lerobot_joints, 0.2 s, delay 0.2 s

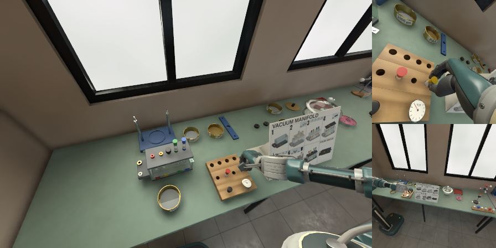R joints 40 90 -84 121 16 -38 85, 386 -364 71, -1 0 -100, 98 -18 -1, 8, tips 16 35 124, 24 58 125, 6 57 125, -10 40 64, -21 39 58. Torso joints 780. Base. Head -12 46. Camera 130 -23 703, 68 -14 -72, -21 -98 0
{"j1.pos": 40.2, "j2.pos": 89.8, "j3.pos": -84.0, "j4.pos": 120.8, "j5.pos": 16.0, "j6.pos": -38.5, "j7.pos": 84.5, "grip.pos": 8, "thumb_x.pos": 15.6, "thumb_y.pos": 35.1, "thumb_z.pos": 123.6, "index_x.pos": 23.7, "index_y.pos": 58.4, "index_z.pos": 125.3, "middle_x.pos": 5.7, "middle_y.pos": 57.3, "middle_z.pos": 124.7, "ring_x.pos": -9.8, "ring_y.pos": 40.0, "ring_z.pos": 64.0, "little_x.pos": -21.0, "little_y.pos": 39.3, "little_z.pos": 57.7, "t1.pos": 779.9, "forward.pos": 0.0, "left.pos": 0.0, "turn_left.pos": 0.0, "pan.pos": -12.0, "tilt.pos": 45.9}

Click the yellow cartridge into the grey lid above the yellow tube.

{"j1.pos": 43.0, "j2.pos": 94.2, "j3.pos": -79.5, "j4.pos": 127.1, "j5.pos": 26.1, "j6.pos": -42.3, "j7.pos": 77.2, "grip.pos": 0, "thumb_x.pos": 17.5, "thumb_y.pos": 55.6, "thumb_z.pos": 115.1, "index_x.pos": 21.7, "index_y.pos": 46.4, "index_z.pos": 121.3, "middle_x.pos": 5.2, "middle_y.pos": 47.3, "middle_z.pos": 120.7, "ring_x.pos": -9.7, "ring_y.pos": 40.0, "ring_z.pos": 59.3, "little_x.pos": -20.0, "little_y.pos": 39.3, "little_z.pos": 54.7, "t1.pos": 780.0, "forward.pos": 0.0, "left.pos": 0.0, "turn_left.pos": 0.0, "pan.pos": -12.0, "tilt.pos": 45.9}
